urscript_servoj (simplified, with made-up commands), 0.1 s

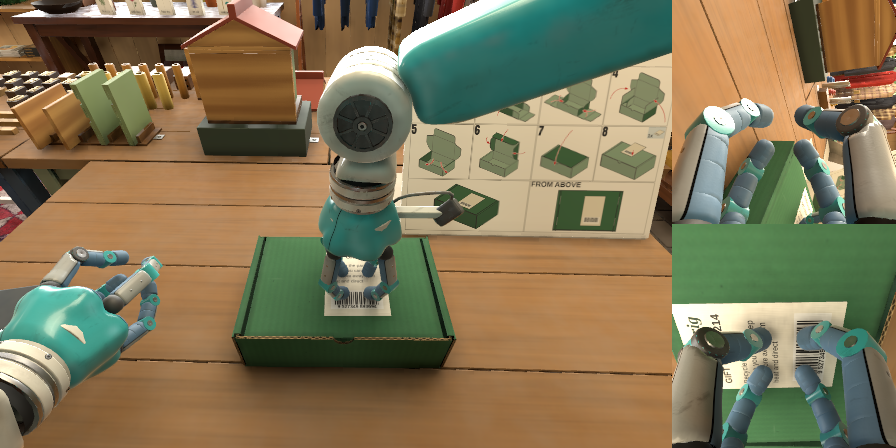R joints 73 16 -96 78 77 -64 -54, 407 -24 82, 1 0 -100, -70 71 -1, 29, tips 0 -21 123, 22 0 123, 0 21 123, -22 0 123. L joints 13 45 -73 118 -49 -73 -53, 380 216 123, 94 0 -33, 29 50 82, 26, tips 0 20 123, 20 0 123, 0 -20 123, -20 0 123. Torso joints 594. Base. Head 0 42. Camera 159 0 395, 74 0 -67, 0 -100 0
right: servoj([1.2797, 0.2803, -1.6773, 1.3677, 1.3422, -1.1219, -0.9386])
right: rq_move(196)
right: set_thumb([0.000, -0.021, 0.123])
right: set_index([0.022, 0.000, 0.123])
right: set_middle([0.000, 0.021, 0.123])
right: set_ring([-0.022, 0.000, 0.123])
left: servoj([0.2331, 0.7823, -1.2826, 2.0562, -0.8485, -1.2740, -0.9227])
left: rq_move(202)
left: set_thumb([0.000, 0.020, 0.123])
left: set_index([0.020, 0.000, 0.123])
left: set_middle([0.000, -0.020, 0.123])
left: set_ring([-0.020, 0.000, 0.123])
set_torso([0.594])
set_base([0.000, 0.000, 0.0000])
set_head([0.0012, 0.7327])

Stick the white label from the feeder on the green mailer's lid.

right: servoj([1.2648, 0.2672, -1.6822, 1.3396, 1.3425, -1.1129, -0.9559])
right: rq_move(194)
right: set_thumb([0.000, -0.022, 0.123])
right: set_index([0.021, 0.000, 0.123])
left: servoj([0.1971, 0.8561, -1.2055, 2.0735, -0.8115, -1.1806, -0.7170])
set_base([0.000, 0.000, 0.0001])
